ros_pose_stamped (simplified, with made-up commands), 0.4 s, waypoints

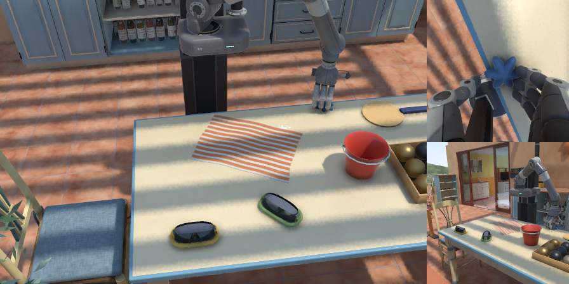R 216 514 27, 5 -2 -100, 92 -38 5, 71, tips 0 -49 176, 30 46 178, 0 46 178, -30 45 178. Camera 1703 -140 1203, -73 7 -68, 12 99 -2
pose: {position: {x: 0.2159, y: 0.5141, z: 0.0268}, orientation: {x: 0.832, y: 0.554, z: 0.016, w: 0.022}}
gripper: {position: 0.0715}
thumb: {thumb_x: 0.0000, thumb_y: -0.0488, thumb_z: 0.1760}
index: {index_x: 0.0303, index_y: 0.0456, index_z: 0.1782}
middle: {middle_x: 0.0000, middle_y: 0.0460, middle_z: 0.1779}
ring: {ring_x: -0.0303, ring_y: 0.0452, ring_z: 0.1779}

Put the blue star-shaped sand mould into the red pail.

pose: {position: {x: 0.2008, y: 0.5235, z: 0.0260}, orientation: {x: 0.830, y: 0.553, z: 0.043, w: 0.066}}
gripper: {position: 0.0713}
thumb: {thumb_x: 0.0000, thumb_y: -0.0484, thumb_z: 0.1759}
index: {index_x: 0.0303, index_y: 0.0452, index_z: 0.1781}
middle: {middle_x: 0.0000, middle_y: 0.0460, middle_z: 0.1781}
ring: {ring_x: -0.0303, ring_y: 0.0453, ring_z: 0.1778}
